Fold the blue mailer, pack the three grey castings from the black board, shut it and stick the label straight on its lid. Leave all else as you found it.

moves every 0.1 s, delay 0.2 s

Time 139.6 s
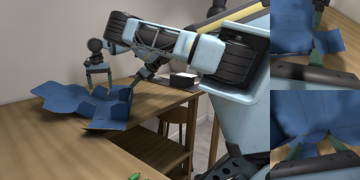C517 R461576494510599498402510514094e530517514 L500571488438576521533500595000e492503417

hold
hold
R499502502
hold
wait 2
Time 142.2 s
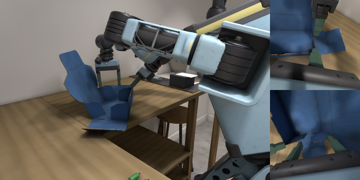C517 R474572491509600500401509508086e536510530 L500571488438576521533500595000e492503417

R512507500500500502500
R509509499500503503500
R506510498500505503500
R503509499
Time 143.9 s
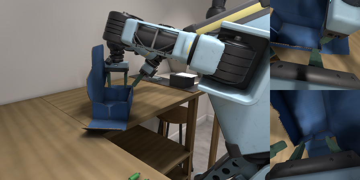C517 R482573490501600500401501513071e541509539 L502568480444582507511499599000e492503416

L489498436498499484500e483503424
L488499436498500485500e490506420
L487500436499500486500e498509417
Re499501499 L485501437499500487500e507510418
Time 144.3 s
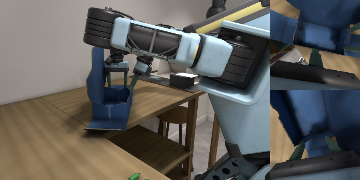C517 R482573490501600500401501513070e541509539 L498565453463593503508500600000e483502388

L484502437498500488500e515512422
L483501438499500488500e524511425
L482503439499500487500
L481504440499500488500
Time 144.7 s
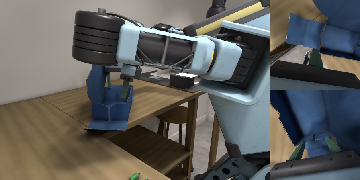C517 R482573490501600500401501513070e541508539 L491566425481598502508500600000e485506353

L480511441498500490500
L477517445498500492500
L474528451499500495500
L474534460
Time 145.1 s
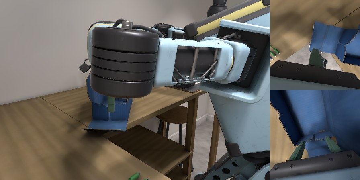C517 R482573490501600500401501513070e541508539 L483569399497600501508500600000e499513325

L483523476
L493508492
hold
L500500502
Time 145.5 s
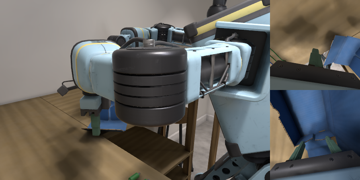C517 R482573490501600500401501512070e541508539 L474579384500600500508500600000e508519315

hold
hold
hold
L499500502
hold
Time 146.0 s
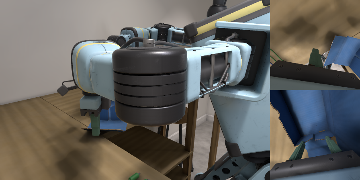C517 R482573490501600500401501512070e541508539 L474579385500600500508500600000e508519315

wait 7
L500501500
hold
hold
hold
L502517504500500500538
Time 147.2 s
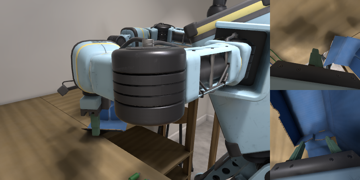C517 R482573490501600500401501512070e541508539 L474579385500600500508500600000e508519316

L505532510500499500500
L505531516502499500500
L502520521504500500500e489502510
L501510525508500499500
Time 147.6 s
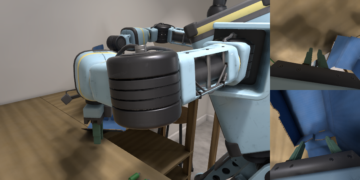C517 R482573490501600500401501512070e541508539 L476588388500600500507500600025e507521317

L501502530510500499500
L501498531509500500500
L501499530506500500500
L501499522504500499500
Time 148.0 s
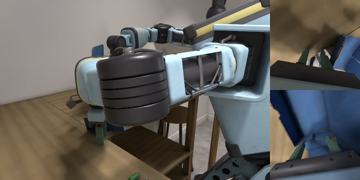C517 R483573490501600500401501513070e541508539 L476592399501599512507488599038e503522321

L501498514503500499500
L500495509505500500500
L500492507508500500500
L500488507511500500500
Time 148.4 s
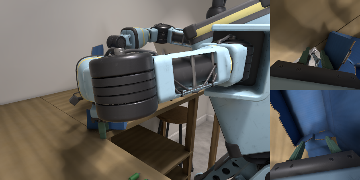C517 R483573490501600500401501513070e541508539 L477591407502598518506482598037e499522325

R500508500 L500484508513500499500
L501482513516501499500
L501482518519501499500
L502481528520500499500
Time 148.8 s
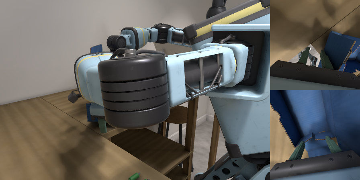C517 R482573490500600500401500513072e541508539 L477585409502594534506466594037e503522320

L503480536518500499500
L503484542512500499500e485499516
L503490542e477495525
L502496537495500500500
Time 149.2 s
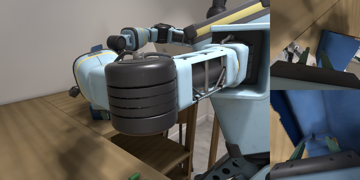C517 R483573490501600500401501513070e541508539 L478576421503582558505442581038e506523318

L501501530486500501500
L500506521478500501500
L500512515473500502500
L498519508471499507500e475483557
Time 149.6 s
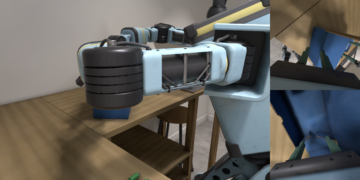C517 R483573490501600501401501513071e541508539 L479574435503588548505452587037e495520331

L495526503472498512500e481484555
L490534499477497517500
R497508500499500499500 L484543496483497521500
R495503503500500499500 L496503502501500498500
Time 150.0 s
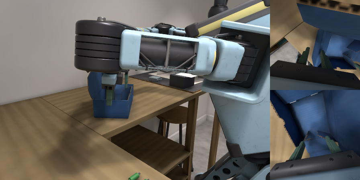C517 R484573490501600501401500512070e541508539 L479573438490598514508487599037e485511352

L495503501499500500500
hold
R499502501500500502500
R499502500
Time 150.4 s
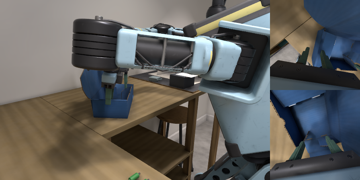C517 R483574490503600500401502513070e541508538 L478573439490598514509487599038e485509353

hold
hold
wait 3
L499504505505500498500
L500506511511500497500
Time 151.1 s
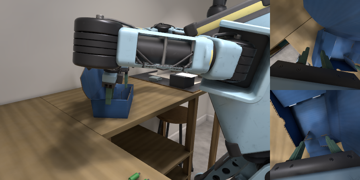C517 R483573490502600501401502512070e541508539 L478573438489598514508487599038e485509354

L500511513511500496500
L499516513506501496500
L497519508492500499500e493500524
L495519502480499504500e490492541
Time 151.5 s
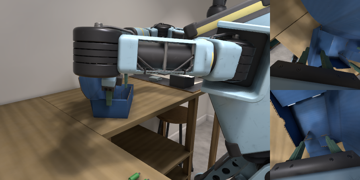C517 R483573490502600501401502512070e541508539 L478575443493596527507474596038e485513351

L491519498480498513500e492492539
L488521494487498520497e496496527
L486517492494499522500
L486515490498499520500
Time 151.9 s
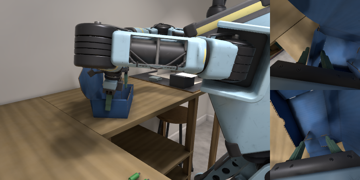C517 R483573490502600500401502512070e541508539 L476583444482598505508496600038e482512365

L491511492499500513500
hold
L497504496499499501500
hold
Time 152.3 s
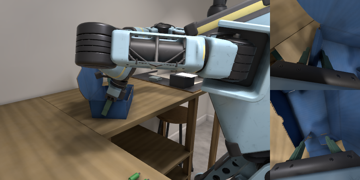C517 R483573490501600500401501513070e541507538 L472587443459591504508500600036e481512368

hold
hold
hold
hold
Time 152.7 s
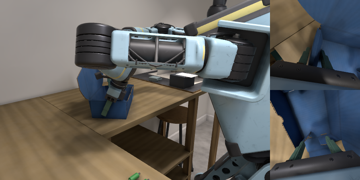C517 R483573490502600500401502513070e541508538 L472587443459591504508499600036e481512368

R499493502501499501524 L498502497499500500478
R499483504501498501500 L498502497
R498482511500498501500 L499503496498501501500
R498488518 L500505495496501502500
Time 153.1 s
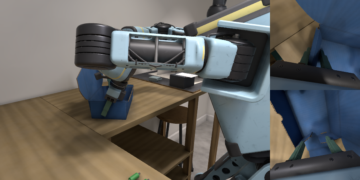C517 R483571491501600501401501512079e541507539 L472588442459591503508500600025e481512368

R498494514500499500500 L500505496496501501500
R499498505
L500505497497500500495
hold
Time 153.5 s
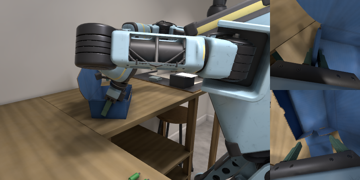C517 R482566496501600500400501510094e544505541 L472588441457590503509501600018e481513368

hold
hold
hold
hold
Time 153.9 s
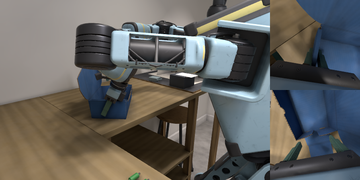C517 R482566496501600501400501510094e544505541 L472588441457590503509502600016e481513368

R500500499
hold
R499500499
hold
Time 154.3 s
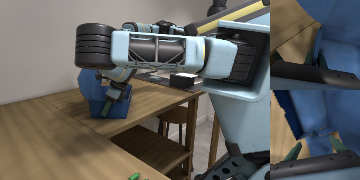C517 R482566496501600501400501510094e544505541 L472588441457590502509502600015e481513368

hold
hold
hold
hold
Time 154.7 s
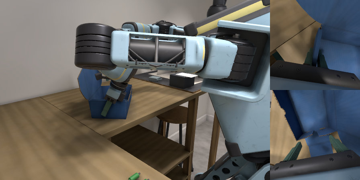C517 R482566495501600501400501510094e543505541 L472588441457590502509502600015e481513368

R497509499500502500496
R495516497500504500500 L500504499499500500496
R496518497e496507496 L500504499499500500509
R498515499e499504499
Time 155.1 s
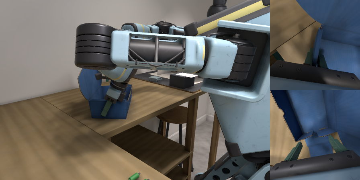C517 R482568495501600501401501512090e543505541 L472588441457590502509502600015e481513368

R500509500
L500503499499500500500
hold
hold
hold
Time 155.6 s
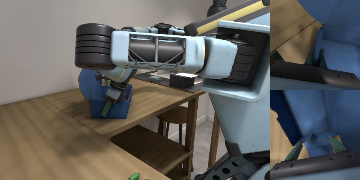C517 R481572494501600501401501513090e542508540 L472589441458591502510503600014e481513368

hold
R500505501500498500487
R501507501500496500500
R501508502500495500500
R501510502500495500500
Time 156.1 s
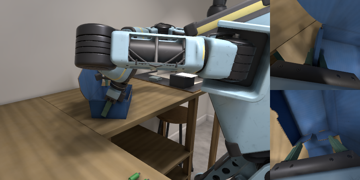C517 R481572494501600501401501512090e542508540 L472589441458591501509503600014e481513368

R501510502500496500500
hold
hold
L499502500500500501495
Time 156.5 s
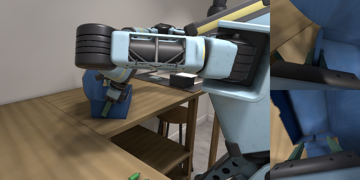C517 R481573495501600500400501506076e542508540 L472589441458591501509503600014e481513368

hold
hold
R501508501 L499502500499500501497
hold
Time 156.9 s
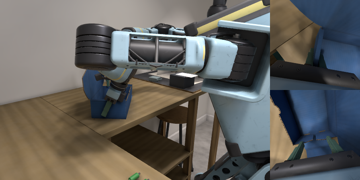C517 R481573495501600500400501506076e542508540 L472589441458591502509502600010e481513368

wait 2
L497505499498499501500
L495509497498498501500
L494517497
L494525497e498510505
L495525497498499500506
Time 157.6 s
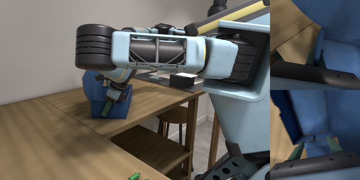C517 R481573495500600500400500506076e542508540 L472589441458591502509502600009e481513367

hold
hold
hold
hold
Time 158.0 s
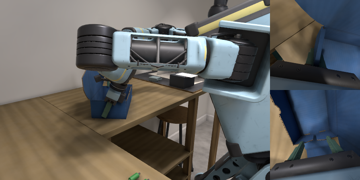C517 R481573495501600500400501506076e542509540 L472590441460592502508501600010e481513368

hold
R500484507501502500500 L493515497
R501464515501508500500e510479508 L493510497
R500466530500521501500e516478515 L493509497
R502486544500533500500e519490521
R503498552500540500500e521497524
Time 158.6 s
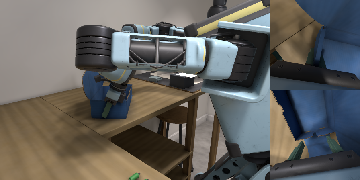C517 R482566498501600501401501511077e544505542 L472590441460592502508501600009e481513367

R503499553500541500500e522498523
R503501551500540500500e518500519
R503505550500540500500e518503518
R502515548500540500500e514507515
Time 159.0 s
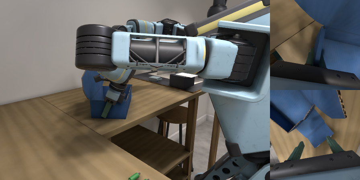C517 R484561519501600500422500562077e553502551 L472590441460592502508501600009e481513367

R502526544500540500500e513509513
R500536534500540501500
R500541524500538500500
R499528513500524500500
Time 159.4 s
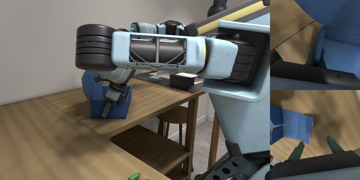C517 R485567539501600500471500596077e559504558 L472590441460592502508501600009e481513367

hold
hold
hold
R499502500
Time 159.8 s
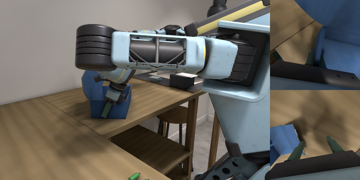C517 R486578546500600500508500600077e560510560 L472590441460592502508501600009e481513367

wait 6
R498501500
R497501500
R497502500
hold
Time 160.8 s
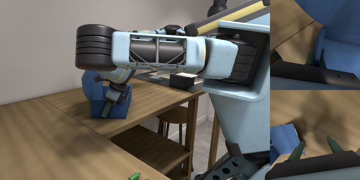C517 R486578546500600500507500600077e560510560 L472590441460592502508501600009e481513367

hold
hold
R498518495500500500461
R497533490
R496532483498500499500e491513494
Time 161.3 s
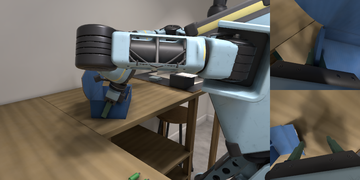C517 R486578546500600500507500600077e560510560 L472590441460592502508501600009e481513367

R496521479496500500500
R497511475493500501500
R497506467490500501500
R497506460491499500500 L496509500
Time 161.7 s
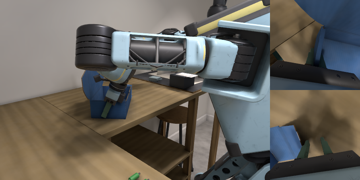C517 R485589540500600498508502600036e557515558 L472590440460592502508502600009e481513367

R496504466495499500500
R496498479496500500500
R498498487496500500500e496499497
R498496492495500500500e501498500
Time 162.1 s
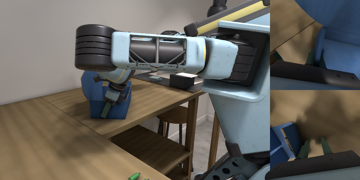C517 R484590526499599486507514599037e556518557 L471590440460592502508501600009e481513367

R498493494492499501500e503500503
R499489495490500501500
R499485493488500501500
R498483488484499501500
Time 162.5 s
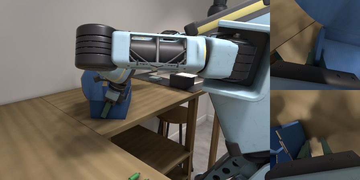C517 R483588522499597478507522597037e556517557 L471590440460592502508501600009e482513367

R498484483481499501500
R497482473480500501500
R497481464481500501500
R496485458487500501500e495503496
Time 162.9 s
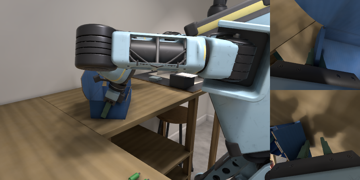C517 R483581518497590457507543590037e559520560 L471590440460592502508501600009e482513367

R496490458
R496496463505499499500
R497501470514499499500
R497506478521500498500
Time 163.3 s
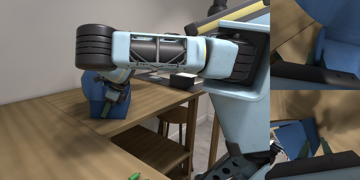C517 R482573502495581441506559580038e557521558 L471590440460592502508501600009e482513367

R498513481526500498500e475472471 L496509500498499503500
R496517494529502502500
R494517502529503508500
R490519507523503514500
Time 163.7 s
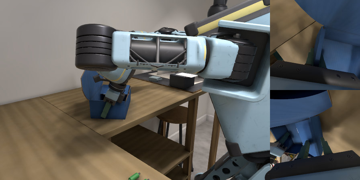C517 R481575492498594466507534594038e548512549 L471590440460592502508501600009e481513367

R487520509516502519500
R486517510509501521500
R488513509504500520500
R493508506501500512500
